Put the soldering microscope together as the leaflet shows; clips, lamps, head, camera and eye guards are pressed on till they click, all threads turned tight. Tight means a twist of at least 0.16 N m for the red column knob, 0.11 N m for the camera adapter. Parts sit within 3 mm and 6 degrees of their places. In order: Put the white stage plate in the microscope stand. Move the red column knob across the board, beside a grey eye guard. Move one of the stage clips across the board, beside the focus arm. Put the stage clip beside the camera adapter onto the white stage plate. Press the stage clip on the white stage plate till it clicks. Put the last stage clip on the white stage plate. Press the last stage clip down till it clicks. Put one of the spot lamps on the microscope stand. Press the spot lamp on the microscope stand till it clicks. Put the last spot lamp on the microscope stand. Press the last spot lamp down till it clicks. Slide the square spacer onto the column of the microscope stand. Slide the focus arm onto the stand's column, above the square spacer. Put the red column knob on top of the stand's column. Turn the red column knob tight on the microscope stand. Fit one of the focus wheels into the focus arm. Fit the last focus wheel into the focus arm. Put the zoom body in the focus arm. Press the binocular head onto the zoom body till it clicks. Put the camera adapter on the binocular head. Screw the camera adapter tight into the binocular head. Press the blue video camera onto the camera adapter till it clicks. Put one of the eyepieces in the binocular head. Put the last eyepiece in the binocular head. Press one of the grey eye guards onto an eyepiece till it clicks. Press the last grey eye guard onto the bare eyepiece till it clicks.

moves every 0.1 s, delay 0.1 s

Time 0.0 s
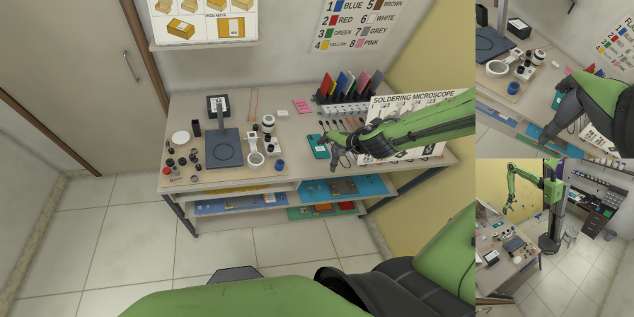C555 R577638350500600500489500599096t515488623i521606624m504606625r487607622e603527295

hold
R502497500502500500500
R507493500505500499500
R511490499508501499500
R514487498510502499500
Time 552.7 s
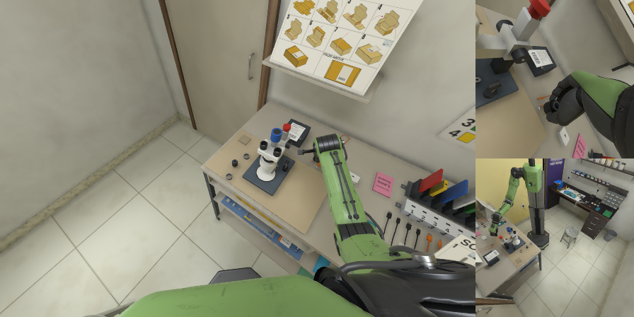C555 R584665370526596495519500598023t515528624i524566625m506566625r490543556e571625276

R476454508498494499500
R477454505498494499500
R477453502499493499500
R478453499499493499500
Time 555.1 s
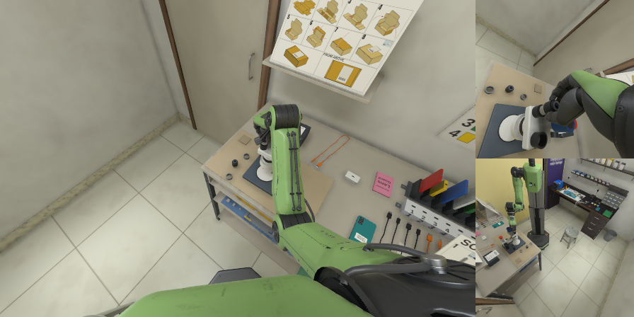C555 R525635369523597512454500589023t516528624i524566625m506565625r490543556e535626283

R500499500500502501500
R501500500500505504500
R502501500501506504500
R501503500
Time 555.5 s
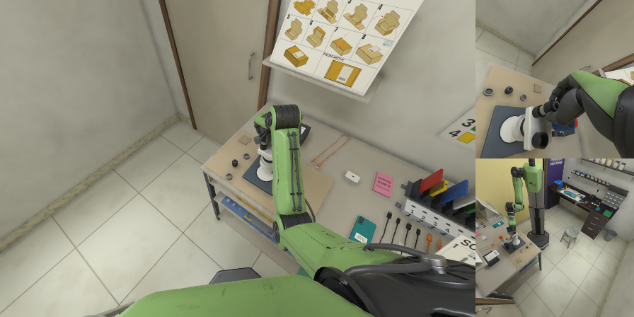C555 R525635369520597511458498591023t516528624i524566625m506565625r490543556e535627283

R500504500
R500504500
R500504500
R500505500
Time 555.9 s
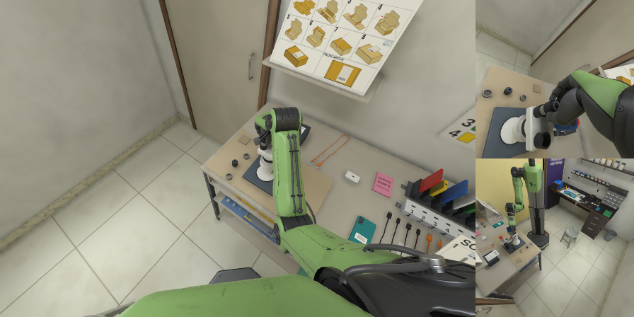C555 R525636369519597511460497591023t516528624i524566625m506565625r490543556e536627282

R500505500
R500505500
R500505500
R500504500
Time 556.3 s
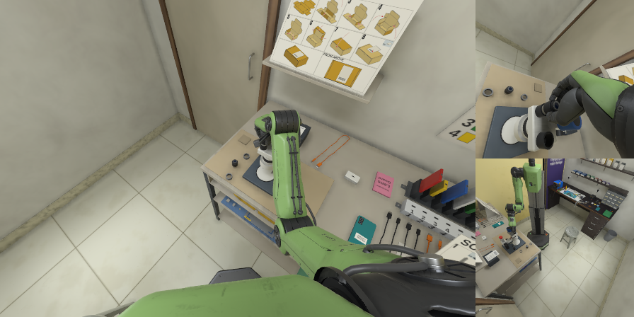C555 R525639369519597511460498591023t516528624i524566625m506565625r490543556e536628281

R500504500
R500505500
R500504500
hold
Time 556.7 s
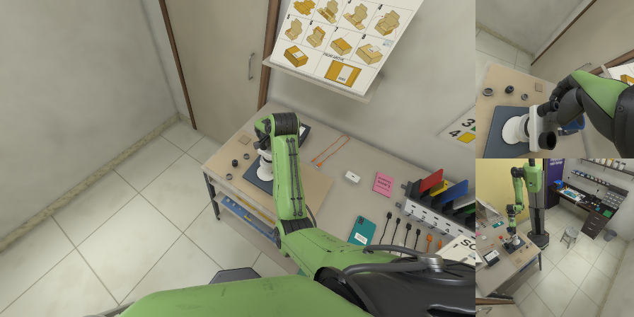C555 R525641369520597511460497591023t516528624i524566625m506565625r490543556e536628280

hold
Rt501512497i499493498m499495498
Rt500504499i500498499m500498499
Rt500499500i500501500m500501500
Rt500498500i500502500m501502500
Rt500497500i500503500m500503500
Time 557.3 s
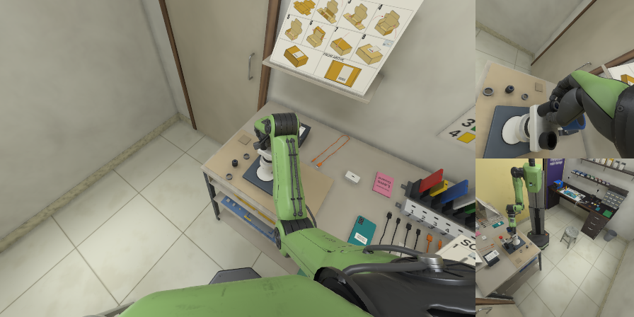C555 R525641369520597511460497591026t515527624i524567625m506567625r490543556e536628280

Rt500496500i500504500m500504500
Rt500495500i500504500m500505500r500498504
Rt500497500r500499505
Rm500502500r500499505
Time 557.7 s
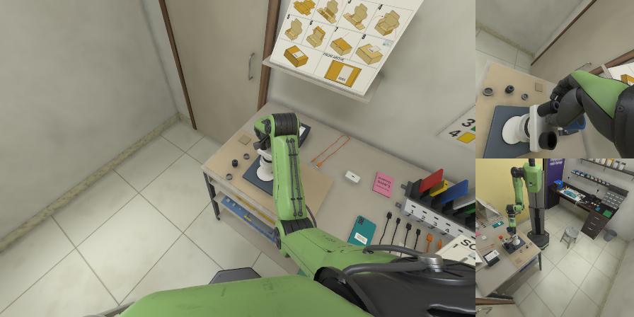C555 R525641369520597511460497591035t515522624i524572625m507572625r490541559e536628280

Rr500499506
hold
Rr500499504
hold
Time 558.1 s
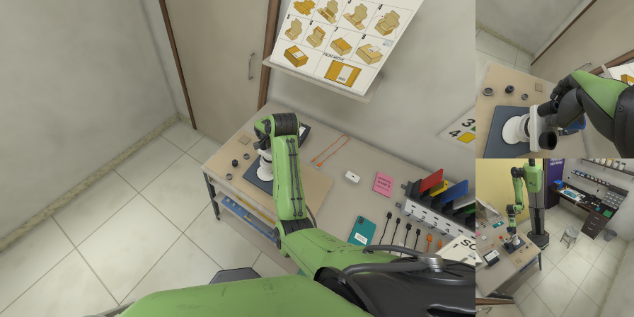C555 R525641369520597511460497591036t515521624i524572625m506573625r490540565e536628280

hold
R500492499
R499482499
R498475495499501501500
R498475488498502502500
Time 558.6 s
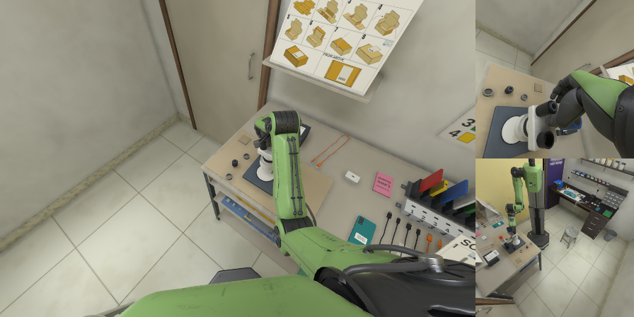C555 R525637369519597511460497591036t515521624i524572625m506573625r490540566e536628281

R498490474498504504500
R497509462497506507500
R497524458497507507500
R497532463497507507500
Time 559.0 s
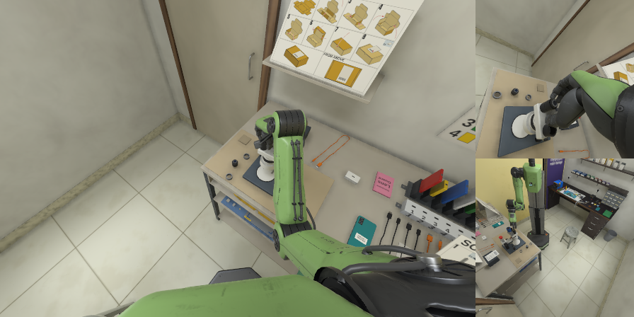C555 R523635356512599507466498594036t515521624i524572625m506573625r490540566e535632271

R497538471497506506500
R497542477498505504500
R498544477498504504500
R499543476498504504500
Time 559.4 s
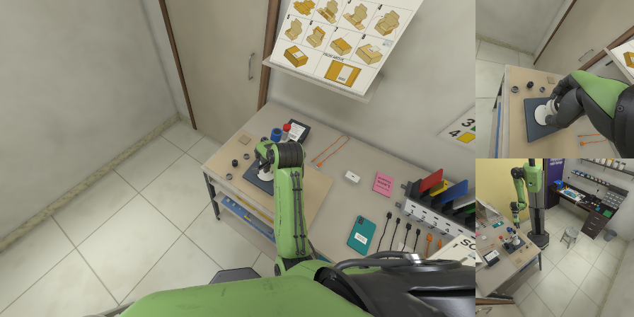C555 R522649345506600503474499597036t515521624i524572625m506573625r490540566e535636258

R499538476499504503500
R499532478499503503500
R499525482499503502500
R500519486499502502500
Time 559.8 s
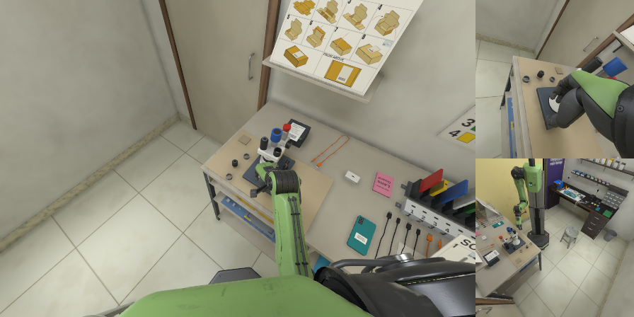C555 R522667334500600500480500598036t515521624i524572625m506573625r490540566e536637240

R500510492
hold
R500500500500500500500
hold
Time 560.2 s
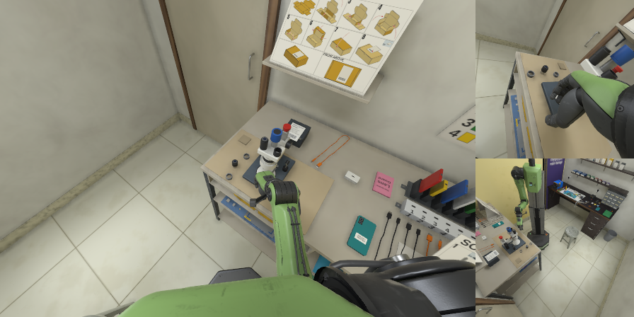C555 R522671331499600500482500598036t515521624i524572625m506573625r490540566e536637237

hold
B500500506
B500500516
B500500528
R499500501 B500500538
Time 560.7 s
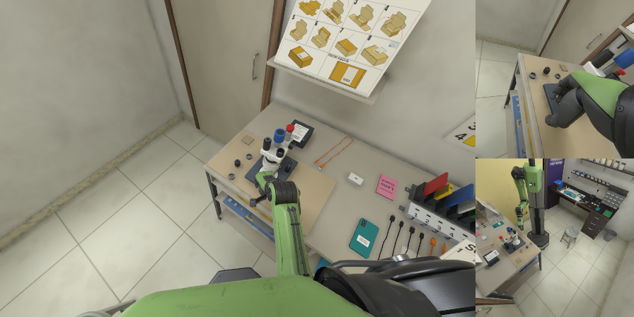C555 R521671331499600500482500598036t515521624i524572625m506573625r490540566e536637236

B500500548
B500500556
R499500500 B500500564
B500500570
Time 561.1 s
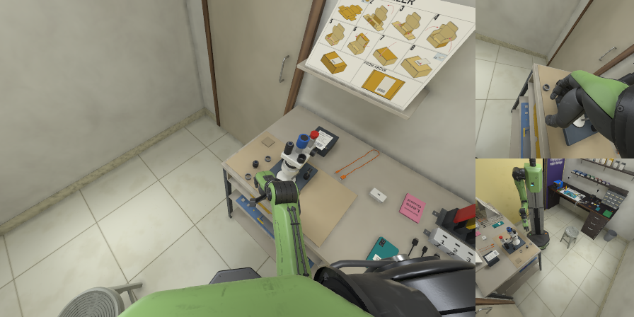C555 R521671331499600500482500598036t515521624i524572625m506573625r490540566e537637236

B500500575
B500500577
B500500579
B500500579
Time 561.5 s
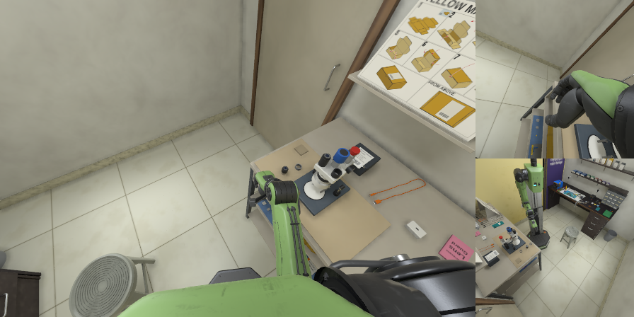C555 R521671331499600500482500598036t515521624i524572625m506573625r490540566e537637236

B500500577
B500500572
B500500567
B500500561
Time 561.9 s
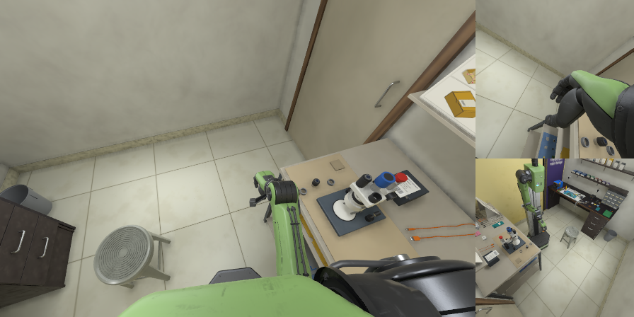C555 R521671331499600500482500598036t515521624i524572625m506573625r490540566e537637236

B500500553
B500500543
B500500534
B500500523
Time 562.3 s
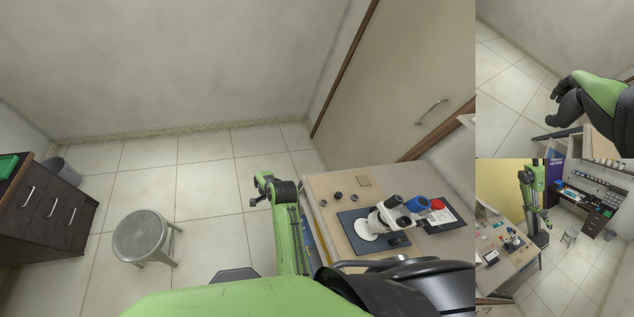C555 R521671331499600500482500598036t515521624i524572625m506573625r490540566e537637236

B500500511
R501500500 B502500503
B509500500
R500500500 B518500499
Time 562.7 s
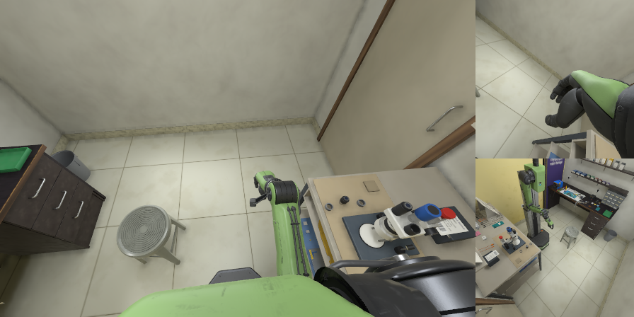C554 R522671331500600500482500598036t515521624i524572625m506573625r490540566e536637237

B526500499
B534500500
B542500500
B549500500
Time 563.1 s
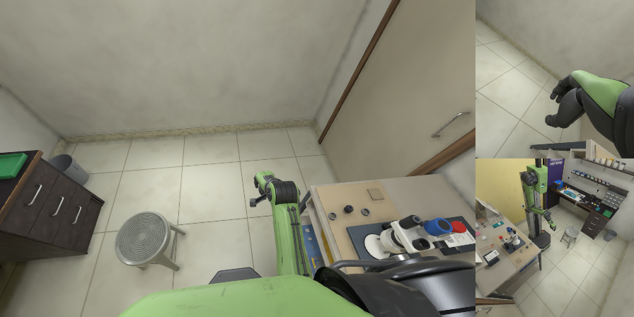C555 R522671331499600500482500598036t515521624i524572625m506573625r490540566e536637237

B555500500
B560500500
B564500500
B568500501
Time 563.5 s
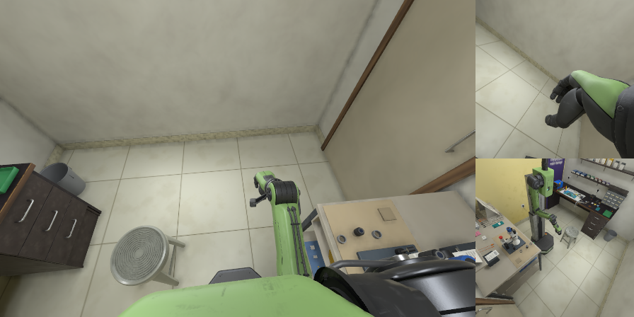C555 R522671331499600500482500598036t515521624i524572625m506573625r490540566e537637233

B569500501
B570500500
B569500500
B568500500
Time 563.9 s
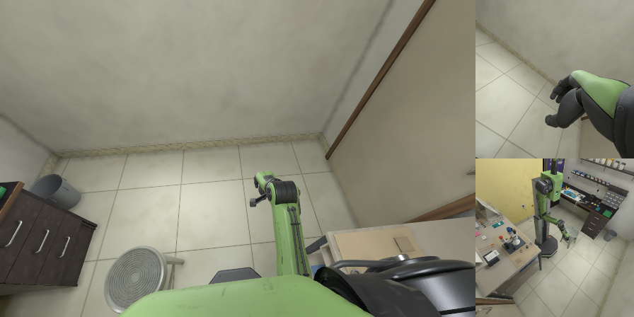C555 R522671331499600500482500598036t515521624i524572625m506573625r490540566e537637233

B566500500
B563500500
B557500501
B551500501
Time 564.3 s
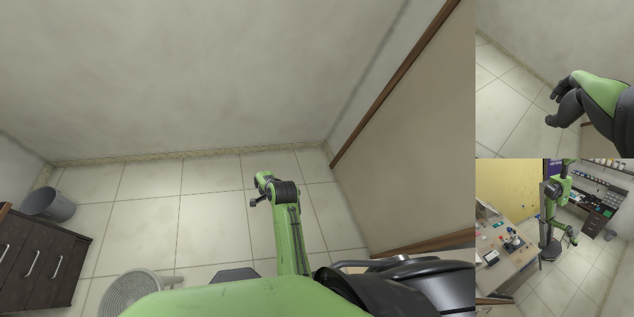C555 R522671331499600499482500598036t515521624i524572625m506573625r490540566e537637233

B546500500
B539500500
B530500500
B522500500
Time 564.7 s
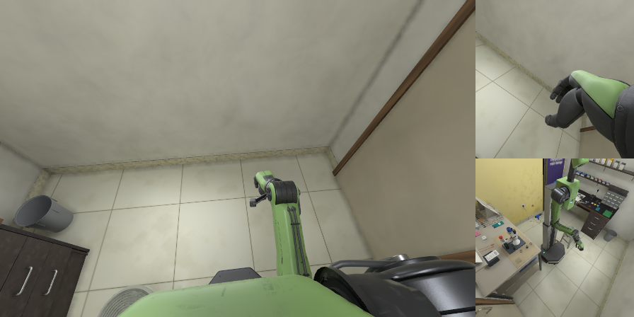C555 R522671330499600499482501598036t515521624i524572625m506573625r490540566e537637236

B514500500
hold
B500500496
B499500490
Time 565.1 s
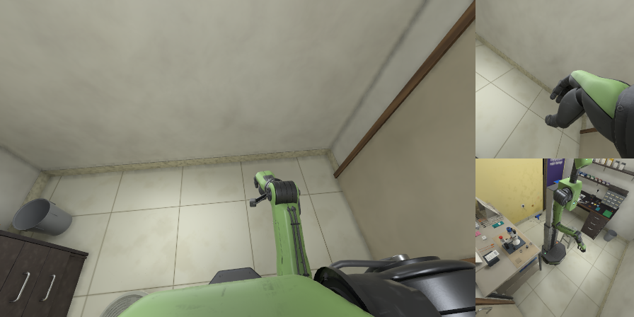C555 R522671331499600499482500598036t515521624i524572625m506573625r490540566e536637236

B500500482
B500500475
B500500468
R501500500 B500500462
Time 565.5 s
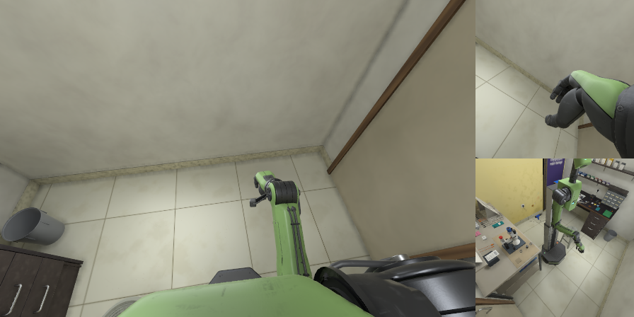C555 R522671331499600500482500598036t515521624i524572625m506573625r490540566e537637236

B500500456
B500500450
B500500445
B500500440
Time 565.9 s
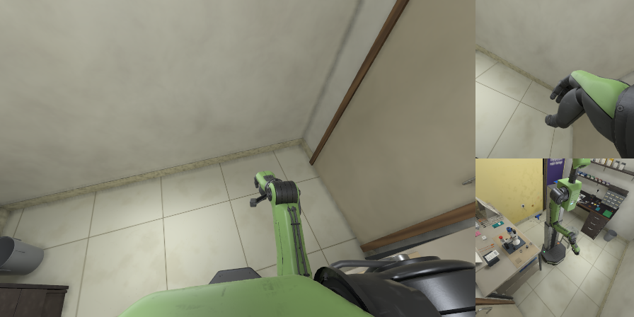C555 R522671331500600500482500598036t515521624i524572625m506573625r490540566e536637238

B500500435
B500500430
B500500427
R501500500500501500500 B500500423
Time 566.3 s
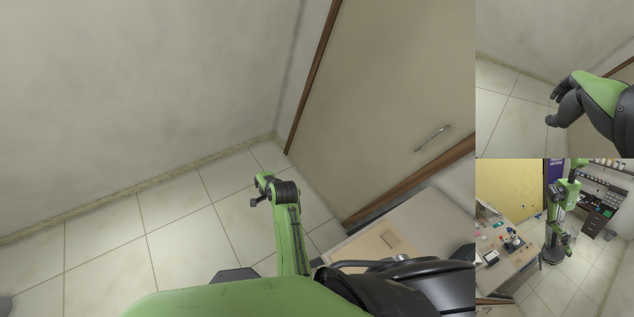C555 R522671331500600500482500598036t515521624i524572625m506573625r490540566e536637238

B500500420
B500500419
B500500417
B500500416
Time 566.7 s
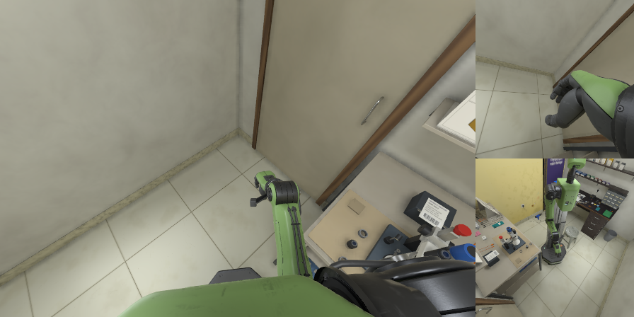C555 R522671331499600500483500598036t515521624i524572625m506573625r490540566e536637238

B500500415
B500500415
B500500416
B500500417
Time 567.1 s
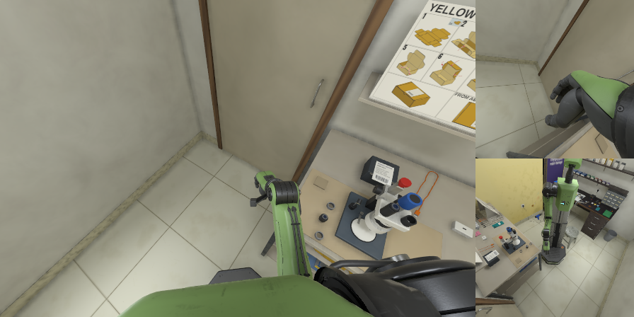C555 R522671331499600500482500598036t515521624i524572625m506573625r490540566e537637237

B500500419
B500500422
B500500425
B500500428
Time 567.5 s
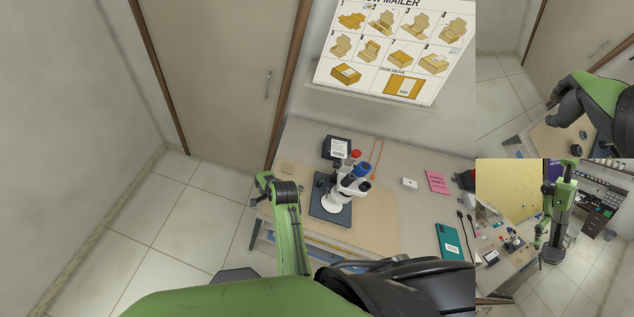C555 R522671331499600500482500598036t515521624i524572625m506573625r490540566e537637237

B500500432
B500500437
B500500441
B500500447
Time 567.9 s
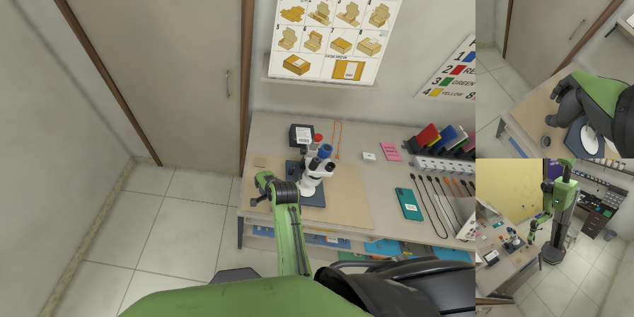C555 R522671331499600500482500598036t515521624i524572625m506573625r490540566e536637237

R499500500 B500500453
B500500459
B500500465
B500500472
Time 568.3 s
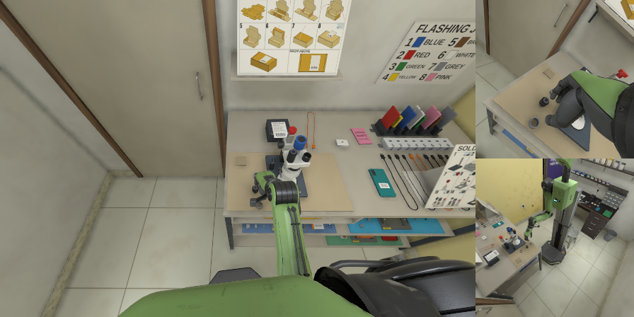C555 R522671331499600500482500598036t515521624i524572625m506573625r490540566e536637237

R500500500500500500500 B500500478
B500500485
R499500500 B500500492
hold
